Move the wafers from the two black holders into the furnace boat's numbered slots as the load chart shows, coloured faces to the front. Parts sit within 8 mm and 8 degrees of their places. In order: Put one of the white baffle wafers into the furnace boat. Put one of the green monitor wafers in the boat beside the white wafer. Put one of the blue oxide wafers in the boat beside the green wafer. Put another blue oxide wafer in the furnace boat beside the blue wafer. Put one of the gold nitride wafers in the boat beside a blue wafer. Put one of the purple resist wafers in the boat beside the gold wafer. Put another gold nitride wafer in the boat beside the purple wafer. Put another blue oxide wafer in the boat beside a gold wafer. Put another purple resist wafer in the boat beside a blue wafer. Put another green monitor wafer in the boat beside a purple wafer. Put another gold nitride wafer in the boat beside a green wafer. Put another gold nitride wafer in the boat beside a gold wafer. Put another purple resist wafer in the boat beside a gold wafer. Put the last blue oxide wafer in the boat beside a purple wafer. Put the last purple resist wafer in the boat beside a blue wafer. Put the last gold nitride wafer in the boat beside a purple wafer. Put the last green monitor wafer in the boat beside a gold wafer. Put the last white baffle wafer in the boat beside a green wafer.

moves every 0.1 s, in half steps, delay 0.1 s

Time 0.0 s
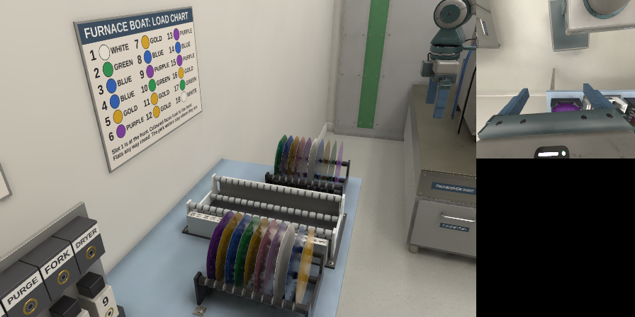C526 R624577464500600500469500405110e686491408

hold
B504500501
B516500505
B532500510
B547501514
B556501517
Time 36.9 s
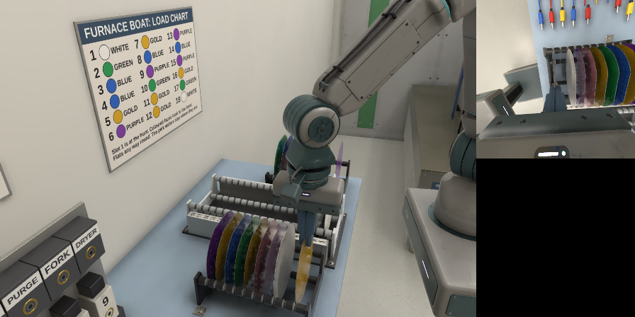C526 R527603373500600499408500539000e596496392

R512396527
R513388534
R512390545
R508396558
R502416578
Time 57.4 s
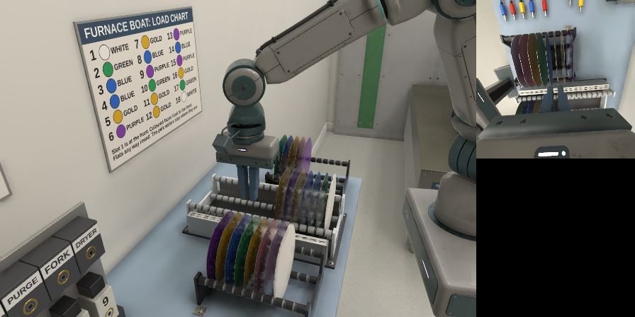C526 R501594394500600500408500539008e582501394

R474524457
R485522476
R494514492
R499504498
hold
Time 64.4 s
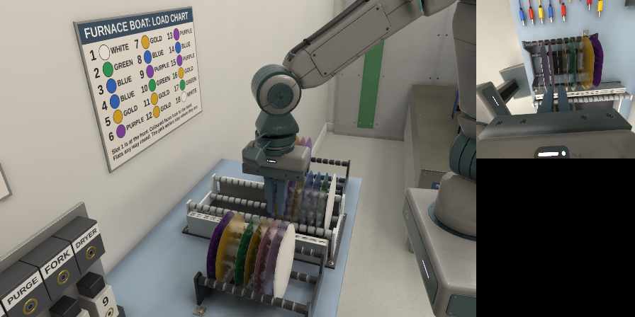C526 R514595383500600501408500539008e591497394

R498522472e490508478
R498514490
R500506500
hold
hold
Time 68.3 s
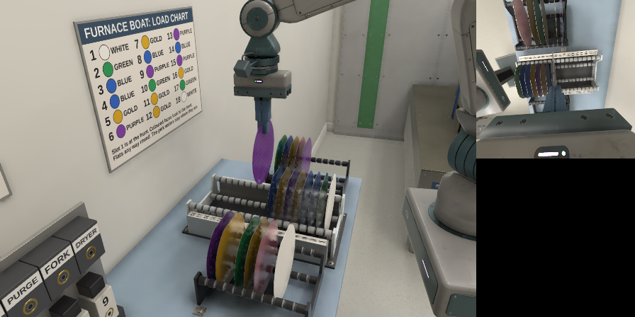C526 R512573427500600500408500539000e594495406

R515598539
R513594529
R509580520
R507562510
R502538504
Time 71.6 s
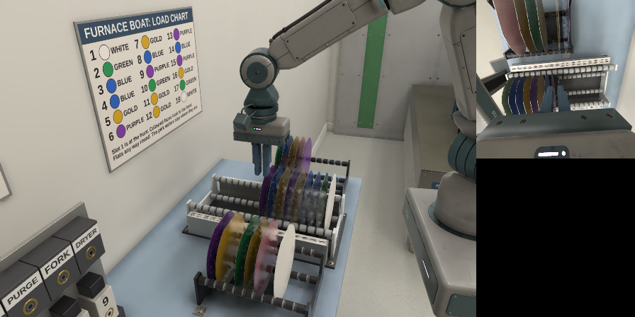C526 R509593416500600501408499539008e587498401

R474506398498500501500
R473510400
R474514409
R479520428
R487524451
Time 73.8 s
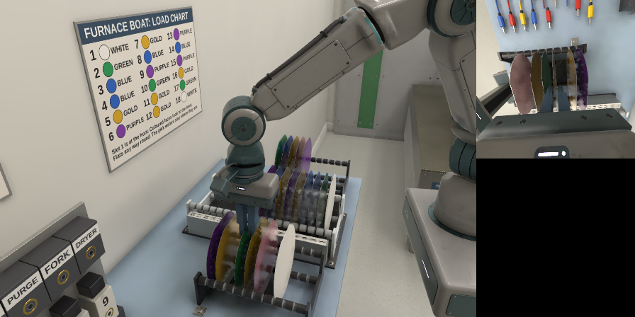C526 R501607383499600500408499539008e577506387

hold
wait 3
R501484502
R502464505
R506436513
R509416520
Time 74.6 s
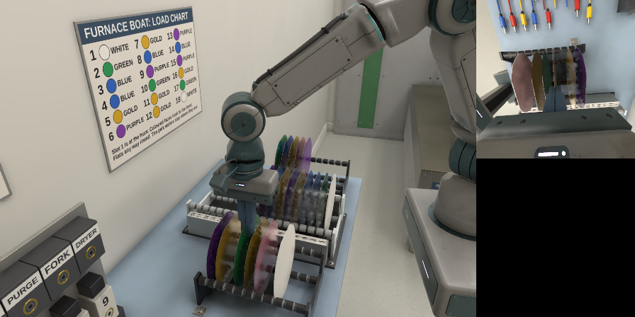C526 R501604384499600500408499539000e578505387

R511400528
R513394534
R513396544
R512402556
R510420575
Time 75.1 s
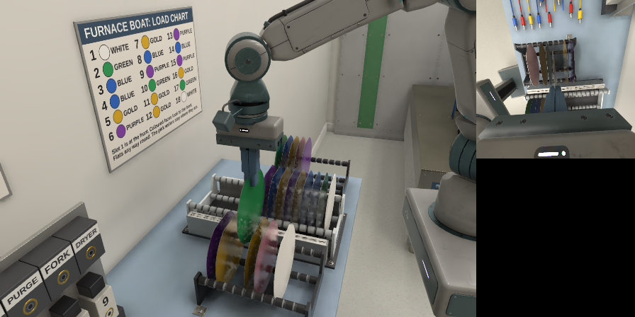C526 R504580391499600500408499539000e588499394

R508438591
R506468605
R505494612
R506524609
R510546601
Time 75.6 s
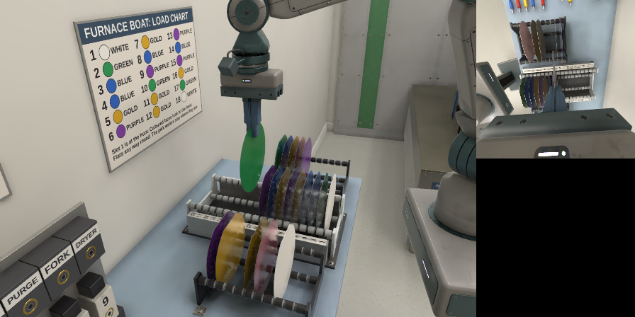C526 R506567415499600500408499539000e591496402

R516570585
R520586568
R518596549
R516594535
R509580520
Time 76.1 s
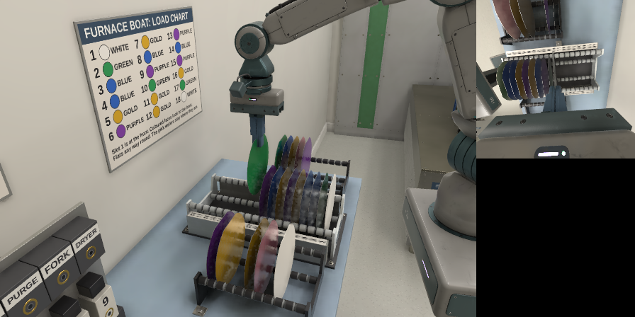C526 R509585434500600500408500539000e586498406

R505562511503500501500
R502538504
R503520501
hold
R500502500
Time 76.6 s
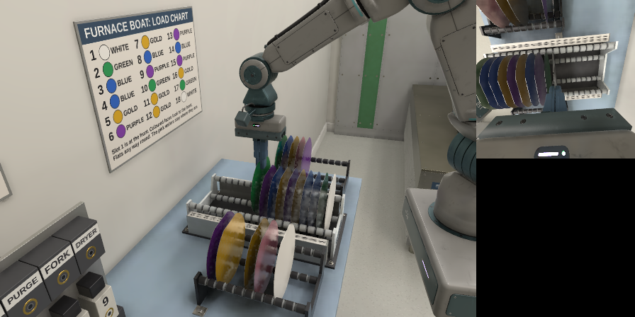C526 R511599437499600501408499539000e582500407

hold
R500500500
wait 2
R500516500e490506493
R500532500
R502536499
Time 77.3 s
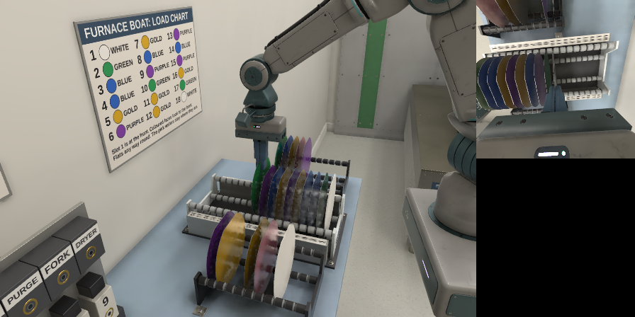C526 R511600437499600501408499539000e581501406

R501524502
R501512502
hold
R500502500
hold
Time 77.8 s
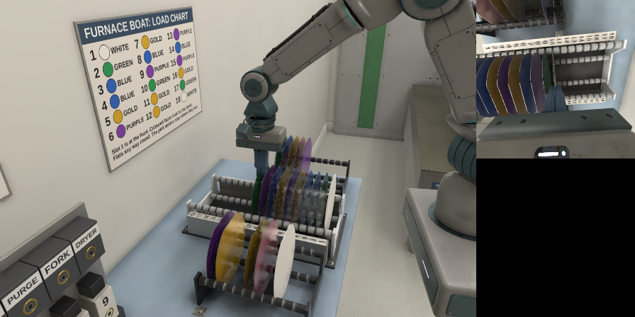C526 R511606437499600501408499539000e578502406

hold
R500502500500500500510
R500502500500500500509
hold
hold
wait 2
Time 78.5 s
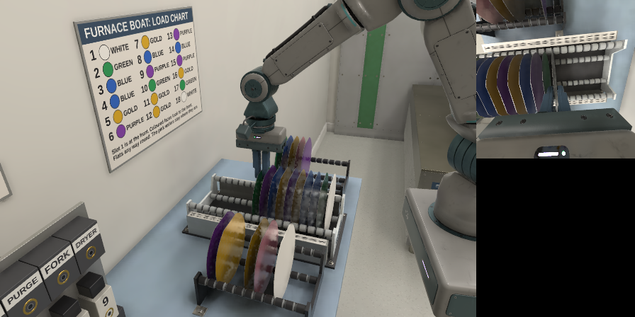C526 R511606437499600501408499539008e578502406

R500472500
R499446494
R497436469
R493446440
R490464410
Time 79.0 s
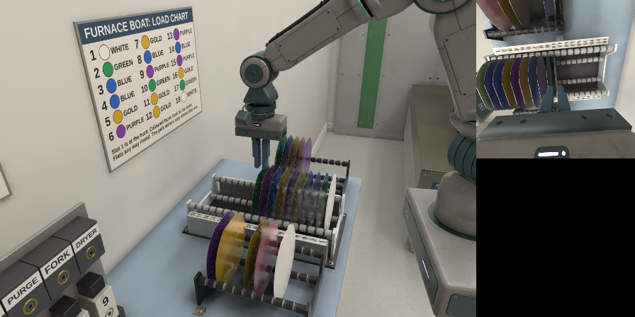C526 R510596434499600501408499539008e582500405

R488480396
R489494389
R487500388
R489502389
R490504390
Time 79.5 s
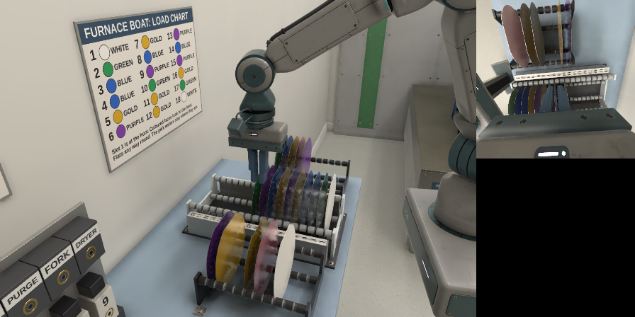C526 R507592407499600501408499539008e586499398

R490510395497500499500
R489516404
R492524425
R494528448
R497522473
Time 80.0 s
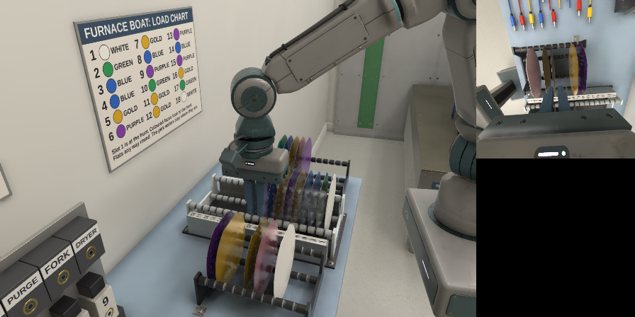C526 R505596384500600500408500539008e584501389

R500514489500500500500
R501506497
hold
hold
hold
R501520502
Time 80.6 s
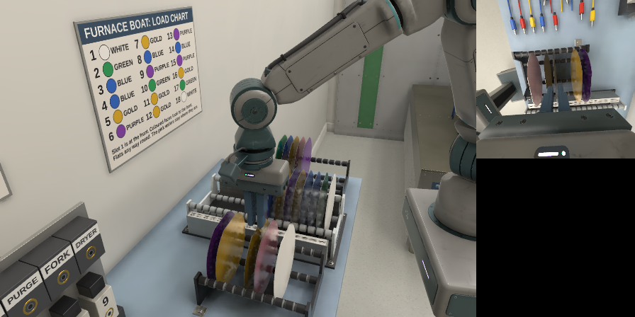C526 R505599381500600500408500539008e583503387

R502540504
R501544502
R501532502
R501516502
hold
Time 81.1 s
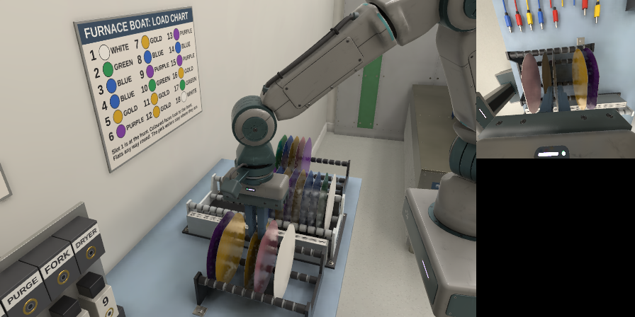C526 R505607382500600500408500539008e580505386

hold
R500500500500500500492
hold
hold
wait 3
R501484502
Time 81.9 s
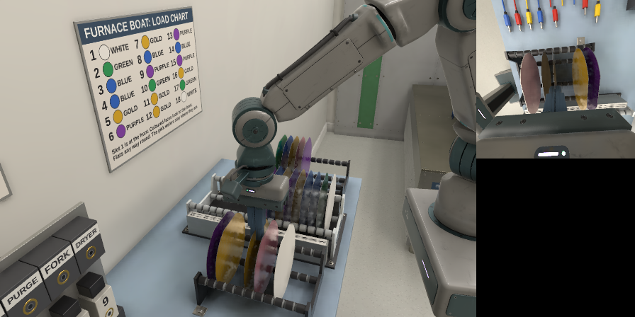C526 R505607382500600500408500539000e580505386

R502464504
R505436511
R508416518
R511400524
R511394528
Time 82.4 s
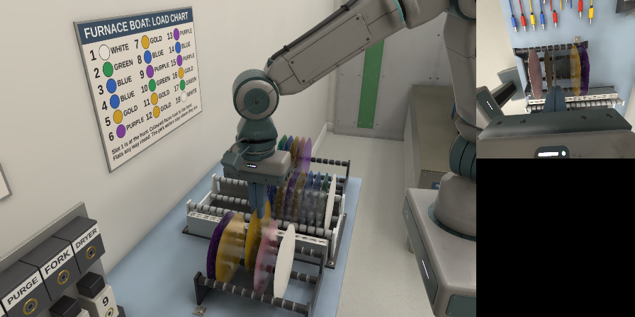C526 R506594384500600500408500539000e585501389

R510394537
R508398547
R501408561
R495422577
R486448594500498500500
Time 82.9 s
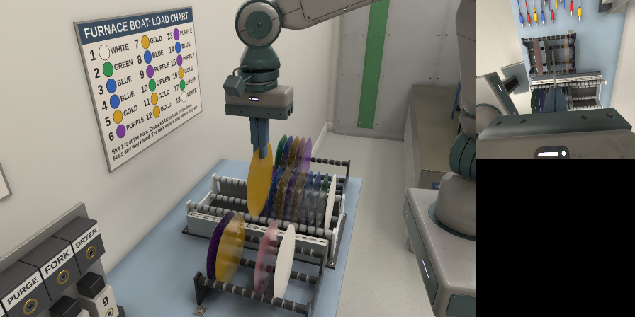C526 R508568396499600500408499539000e594496397

R479472604
R477498609
R479518608
R489544602
R498564589
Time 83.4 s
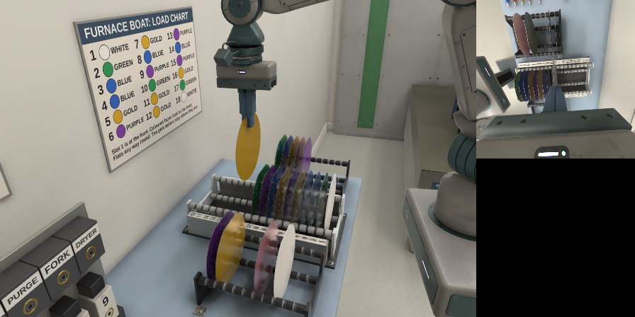C526 R503565422500600500408500539000e588497402

R508584571
R513594553e477510504
R515600539
R515594528
R509580520
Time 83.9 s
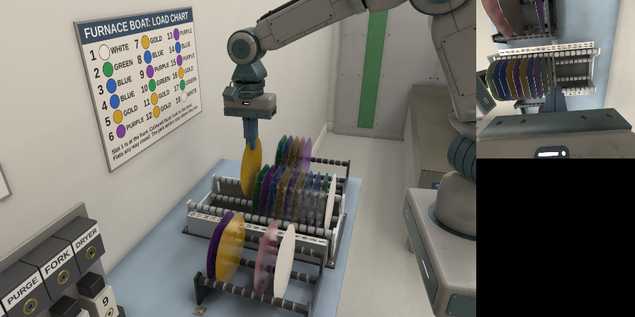C526 R505588437500600500408500539000e582500405

R505560511
R502538504
R503520501
R500508500
hold
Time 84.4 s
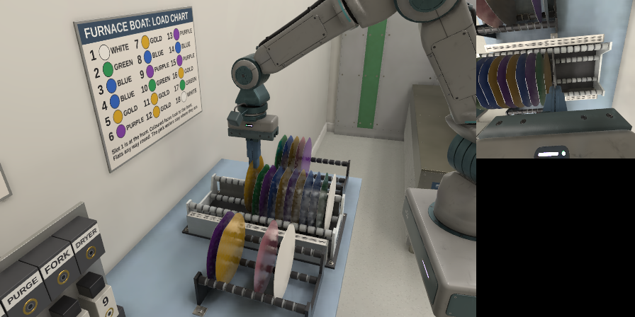C526 R506599439500600500408500539000e577503406

hold
hold
R500516500
R500532500
R501536502
R501524502
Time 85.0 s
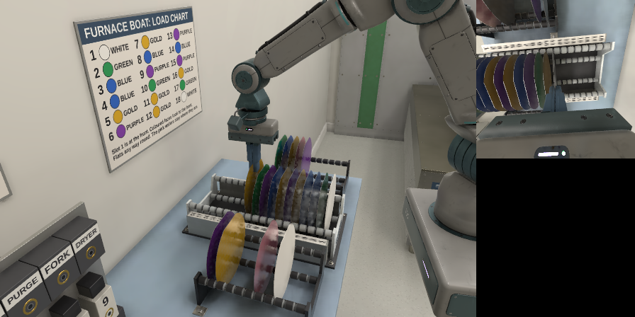C526 R506603439500600500408500538000e575504406

hold
R500504500
hold
hold
R500502500500500500510
R500502500500500500509
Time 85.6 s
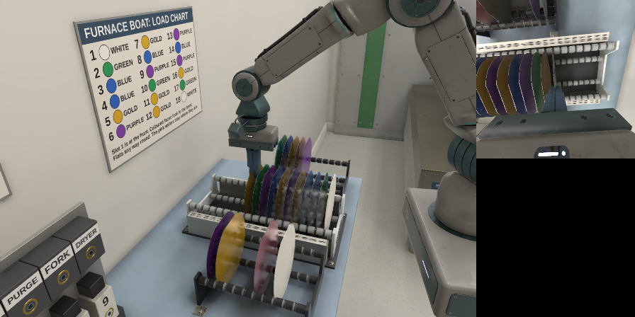C526 R506606439500600500408500539000e574505406

hold
hold
hold
hold
R500474500
R502448504
